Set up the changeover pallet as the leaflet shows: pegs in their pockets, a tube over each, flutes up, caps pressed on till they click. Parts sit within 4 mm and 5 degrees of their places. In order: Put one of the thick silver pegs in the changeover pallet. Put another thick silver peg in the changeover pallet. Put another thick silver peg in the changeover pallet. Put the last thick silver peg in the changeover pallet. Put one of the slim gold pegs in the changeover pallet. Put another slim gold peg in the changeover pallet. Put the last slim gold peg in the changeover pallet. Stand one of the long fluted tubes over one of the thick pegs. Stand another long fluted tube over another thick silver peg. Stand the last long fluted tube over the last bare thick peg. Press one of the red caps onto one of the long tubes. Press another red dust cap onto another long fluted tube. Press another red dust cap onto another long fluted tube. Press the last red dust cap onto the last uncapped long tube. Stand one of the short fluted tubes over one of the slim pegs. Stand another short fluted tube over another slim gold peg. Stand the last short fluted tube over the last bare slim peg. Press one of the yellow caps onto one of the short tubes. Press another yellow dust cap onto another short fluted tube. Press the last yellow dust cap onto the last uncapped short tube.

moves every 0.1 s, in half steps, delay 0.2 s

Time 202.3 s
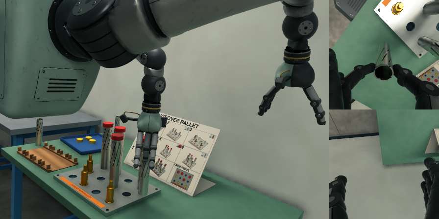C510 R589525434522594526425500566126t500425645i523574647m500574647r477574647e548457345 L488575465501600500502500600025t500521644i523414642m500479646r477421644e440470513

L417462525e434476538
L421468525e436478532
L439484518e453488523
L466508508e481506513
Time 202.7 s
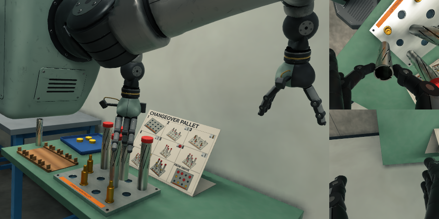C510 R589525434522594526425500566126t500425645i523574647m500574647r477574647e548457345 L470566471501600500503500600025t500521644i523413642m500479646r477421644e425463522

L488518503e500514504
L496510500500500502500
R498498498
hold
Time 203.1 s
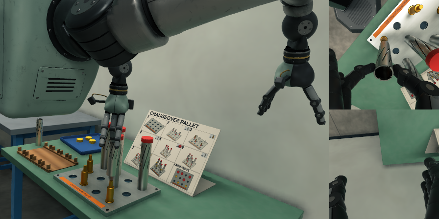C510 R589525434522594526425500566126t500425645i523574647m500574647r477574647e548457345 L464568473500600500503500600025t500521644i523413642m500479646r477421644e422465524

hold
L496498500
hold
L498500500
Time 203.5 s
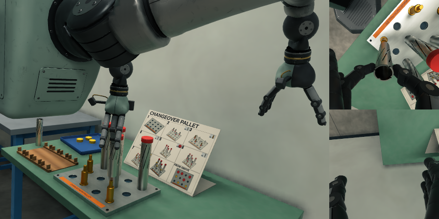C510 R589525434522594526425500566126t500425645i523574647m500574647r477574647e548457345 L464568473500600500503500600025t500521644i523413642m500479646r477421644e422465524

L498500500
hold
hold
L496512500498500500500
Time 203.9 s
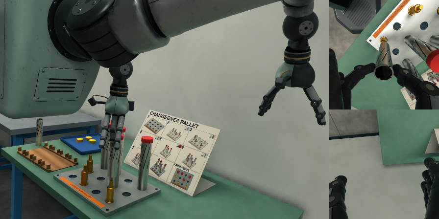C510 R589525434522594526425500566126t500425645i523574647m500574647r477574647e548457345 L464568473500600500503500600025t500521644i523413642m500479646r477421644e423465524

L498526502494500500500
L498534502
L496534502
L496528498
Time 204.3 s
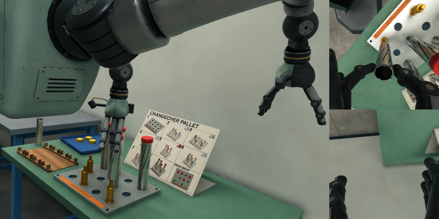C510 R589525434522594526425500566126t500425645i523574647m500574647r477574647e548457345 L464572474499600497502503600025t500521644i523413642m500479646r477421644e422469525

L498522498
L496520498
L496522498
L496528500
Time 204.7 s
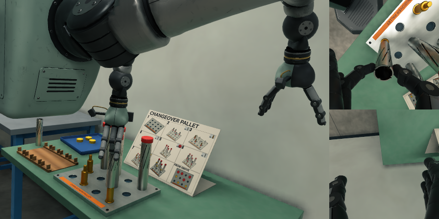C510 R589525434522594526425500566126t500425645i523574647m500574647r477574647e548457345 L464579474499600497502503600025t500521644i523413642m500479646r477421644e424474525

L498534502
L498534500e510524497
L496530498e510520495
L496524498e508514497
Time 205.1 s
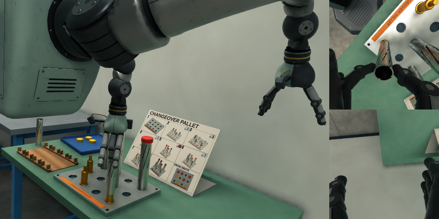C510 R589525434522594526425500566126t500425645i523574647m500574647r477574647e548458345 L464586474499600497502503600025t500521644i523413641m500479646r477421644e426479525

L496518500
L498508500
hold
hold
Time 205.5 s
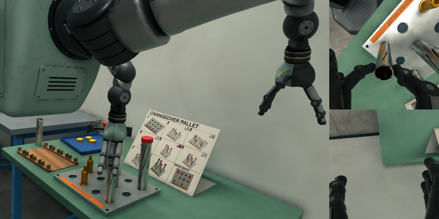C510 R589525434522594526425500566126t500425645i523574647m500574647r477574647e548457345 L464591474499600497502503600025t500521644i523413641m500479646r477421644e427481525

Lt500479491i500499499m500534483r500501501
L496500500t500493498i500499500m500513496r500501500
Lt500501500m500500501r500500499
Li500499499m500499500r500499500
Lr500499500
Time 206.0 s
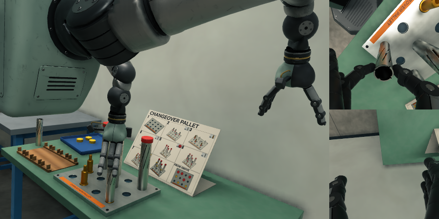C510 R589525434522594526425500566126t500425645i523574647m500574647r477574647e548457345 L464591474500600497502503600027t500523644i523414642m500478646r477422645e427481525

L496496500t500501500i500501501m500500499
L496478500t500503500i500502502m500498500
L498458498t500508500i500495497m500494500r500492496
L498438498t500508500i500491494m500493500r500486492
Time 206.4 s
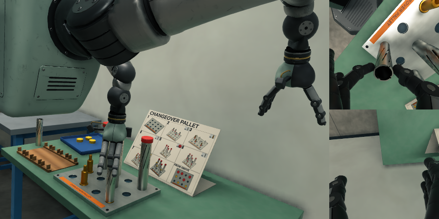C510 R589525434522594526425500566126t500425645i523574647m500574647r477574647e548457345 L464590474499600497502503600031t500524644i523414642m500476646r477421644e426480525

L498424500i500489492m500495500r500486492
L498416498i500494495r500487491
L496418500i500496497r500489492e480440493
L496436500i500496496
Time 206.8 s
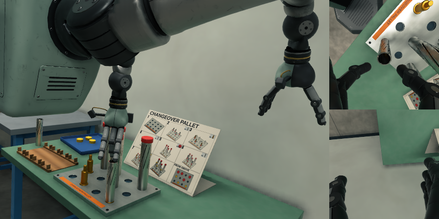C510 R589525434522594526425500566126t500425645i523574647m500574647r477574647e548457345 L464574474500600497502503600044t500532644i523406636m500470646r477406636e423470525

L498458498r500495496
L498480500i500496497
Li500495496
Li500496497
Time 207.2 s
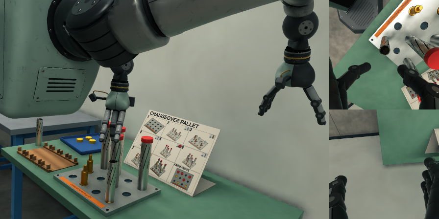C510 R589525434522594526425500566126t500425645i523574647m500574647r477574647e548457345 L464564474500600498503502600045t500532644i523405636m500470646r477398630e420463524

Li500496497
Li500496496
B499505500
Li500496496 B497514500
Li500496496 B496525499
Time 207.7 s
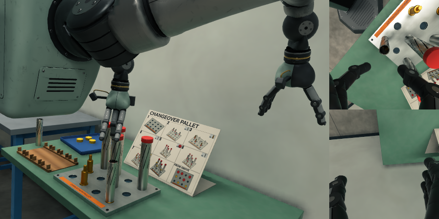C510 R589525434522594526425500566126t500425645i523574647m500574647r477574647e548457345 L464564474499600498503502600045t500532644i523401633m500470646r477398630e419463525

Li500496496 B494535499
B493544500
B492551500
B491556499
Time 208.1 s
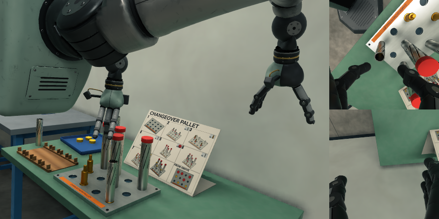C510 R579526440522594526425499566126t500425645i523574647m500574647r477574647e535457353 L454564480499600498503502600045t500532644i523402633m500470646r477398630e406463533

L502498496i500496496 B489562499
B489564499
B489564500
B489565500
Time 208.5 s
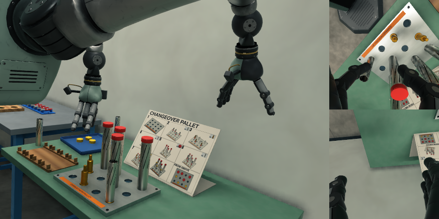C510 R556525454522594526425500566126t500425645i523574647m500574647r477574647e512457367 L432564494499600497503503600045t500532644i523402634m500470646r477398630e384462547

Li500496496 B489564499
B490559499
B491554500
B492548500
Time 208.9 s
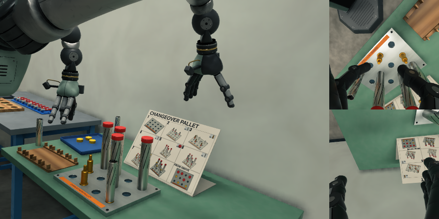C510 R532525469523594526425500566126t500425645i523574647m500574647r477574647e488457381 L407564509500600497503503600045t500532644i523403634m500470646r477398630e361462561

Li500496497 B494540499
B495531499
B496520500
Li500496496 B498510500
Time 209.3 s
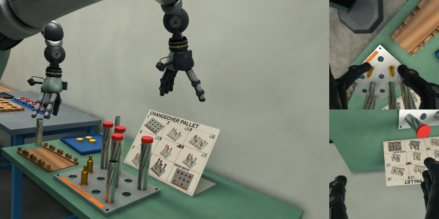C510 R514525479523594526425500567126t500425645i523574647m500574647r477574647e473457391 L390564520500600497503503600045t500532644i523402633m500470646r477398630e346462571

hold
Li500496497
Li500498498
Li500496497
